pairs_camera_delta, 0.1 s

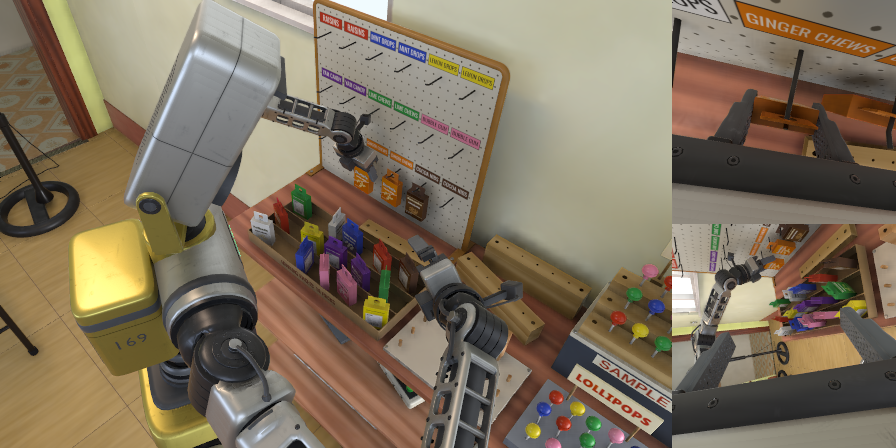R 157 80 837, -11 -28 95, 45 84 30, 110. L 80 -144 1386, 31 42 85, 72 49 -50, 55. Base. Camera 1002, -1 -71 -70

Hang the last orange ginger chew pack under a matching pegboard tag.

R: position x=+0 y=+0 z=+0 | L: position x=+11 y=-5 z=+11 rotation rx=+0.1 ry=+0.1 rz=-0.1 grip=-3 | base forward=+0 left=+0 turn_left=+0.0
